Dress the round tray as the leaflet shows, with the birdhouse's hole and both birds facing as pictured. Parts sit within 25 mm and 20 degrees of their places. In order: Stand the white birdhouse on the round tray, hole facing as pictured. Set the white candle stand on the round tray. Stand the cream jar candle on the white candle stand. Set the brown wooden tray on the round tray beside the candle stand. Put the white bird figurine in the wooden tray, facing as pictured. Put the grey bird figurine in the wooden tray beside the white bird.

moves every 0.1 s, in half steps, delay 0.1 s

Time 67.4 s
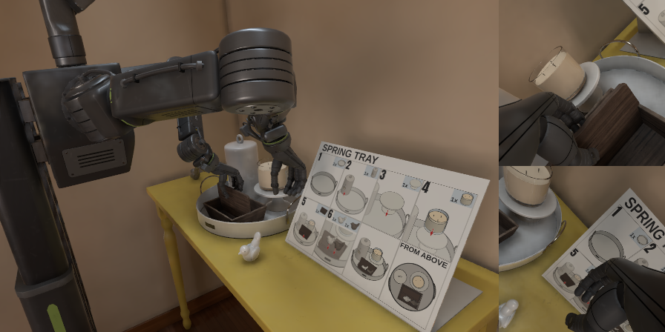C519 R509583435475595482578531554026t512520604i518558605m503559605r490559602l477561592e498507359 L474603495504600502411505454026t513480605i518441605m503441605r489441602l477439592e435510537

R443580528 L502400520e464414519
R436594533 L505382532
R434594534 L506376543e421416546
R443578528 L498378556499506502500e395438561
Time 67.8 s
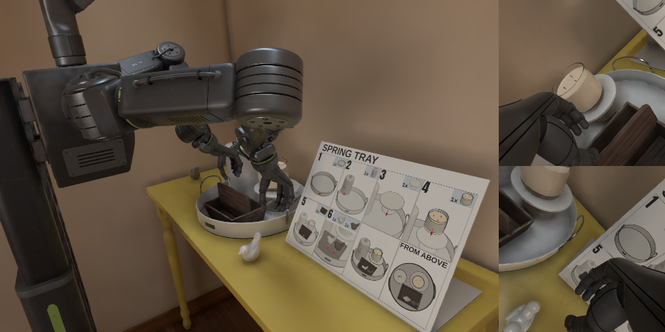C519 R501595439475595482578531554028t512519604i518559605m503560605r490560602l477562592e502513365 L475588498504600502411505454026t513480605i518441605m503441605r489441602l477439592e430499539

R457558521 L489384566499512502500e370468577
R474532512 L472394578499522502500e346488581
L460404586499528502500e328514577
L447414593500536503500e313532567
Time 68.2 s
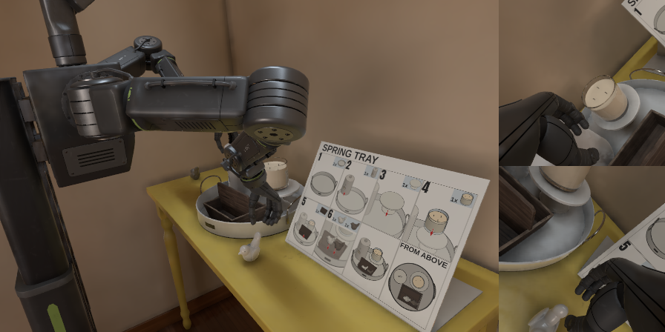C519 R494605443475595482578531554028t512519604i518559605m503560605r490560602l477562592e505520373 L472567511503600501407503463026t513480605i518442605m503441605r489441602l477439592e403492554

L438424597500540503500e311540547
L432430599500544503500e318550526
L432436599500544503500e331556511
L433440595500544503500
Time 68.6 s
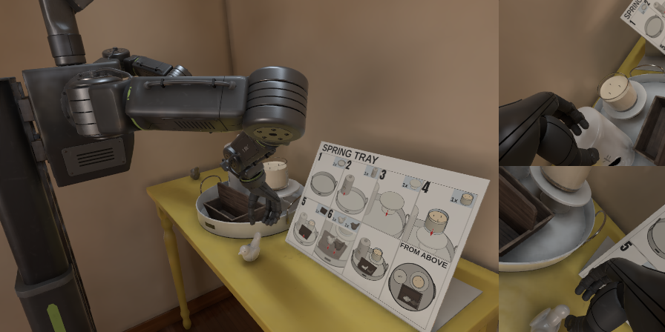C519 R494605443475595482578531554028t512519604i518559605m503560605r490560602l477562592e505520373 L462555527502600500401502486026t513480605i518442605m503441605r489441602l477439592e372500560

L438444589500540503500
L450456570500534503500
L464468550500524503500
L477482528503514503500
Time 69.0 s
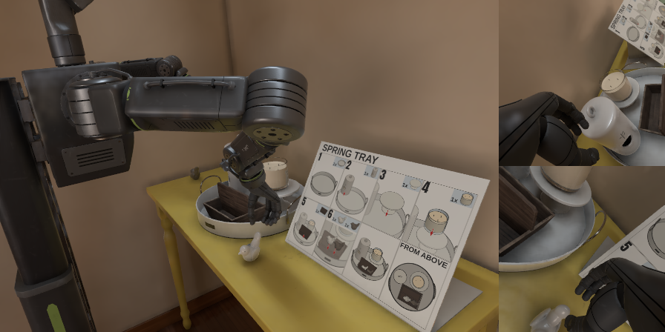C519 R494604443475595482578531554028t512519604i518559605m503560605r490560602l477562592e505520373 L453547540501600499400501506026t513480605i518442605m503441605r489441602l477439592e356507558

L488490511
L496496502502502501500
hold
hold
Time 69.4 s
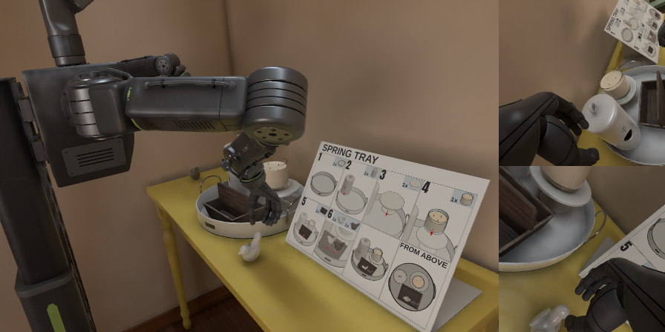C519 R494605443475595482578531554028t512519604i518559605m503560605r490560602l477562592e505520373 L451546542500600500400500508026t513480605i518442605m503441605r489441602l477439592e355508558

hold
hold
hold
L498500496
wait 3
R495512496 L500498497
R491524495
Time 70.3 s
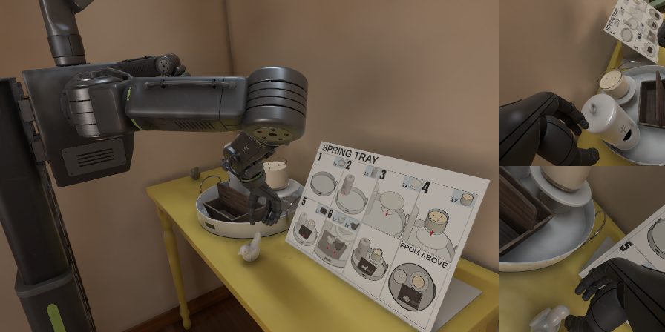C519 R494605443475595482578531554028t512519604i518559605m503560605r490560602l477562592e505520373 L451546542500600500400500509026t513480605i518442605m503441605r489441602l477439592e355508558

R485540493
R484548492
R485546490
R489536491
